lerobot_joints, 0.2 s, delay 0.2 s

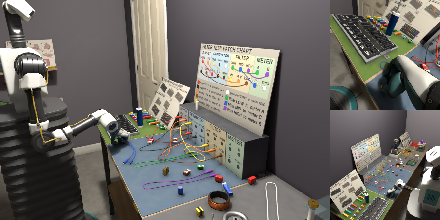R joints -9 8 114 34 -73 -11, 372 -168 2, -10 29 -95, 94 34 0, 3, tips 18 34 106, 18 60 108, 6 44 73, -10 40 65, -22 40 59. Torso joints 446. Base. Camera -100 -1431 637, 51 80 -32, 84 -55 -3
{"j1.pos": -8.9, "j2.pos": 8.5, "j3.pos": 114.5, "j4.pos": 33.6, "j5.pos": -73.0, "j6.pos": -10.9, "grip.pos": 3, "thumb_x.pos": 17.7, "thumb_y.pos": 33.7, "thumb_z.pos": 106.1, "index_x.pos": 18.0, "index_y.pos": 60.0, "index_z.pos": 108.1, "middle_x.pos": 6.3, "middle_y.pos": 43.5, "middle_z.pos": 73.1, "ring_x.pos": -10.2, "ring_y.pos": 39.9, "ring_z.pos": 65.3, "little_x.pos": -21.8, "little_y.pos": 39.7, "little_z.pos": 58.8, "t1.pos": 445.7, "forward.pos": 0.0, "left.pos": 0.0, "turn_left.pos": 0.0}

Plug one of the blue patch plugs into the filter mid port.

{"j1.pos": -9.0, "j2.pos": 8.7, "j3.pos": 115.5, "j4.pos": 33.6, "j5.pos": -73.8, "j6.pos": -10.2, "grip.pos": 3, "thumb_x.pos": 17.8, "thumb_y.pos": 34.0, "thumb_z.pos": 106.4, "index_x.pos": 18.3, "index_y.pos": 59.6, "index_z.pos": 107.6, "middle_x.pos": 6.3, "middle_y.pos": 43.6, "middle_z.pos": 74.6, "ring_x.pos": -10.2, "ring_y.pos": 40.0, "ring_z.pos": 66.4, "little_x.pos": -20.8, "little_y.pos": 38.7, "little_z.pos": 59.7, "t1.pos": 445.7, "forward.pos": 0.1, "left.pos": -0.2, "turn_left.pos": 0.0}
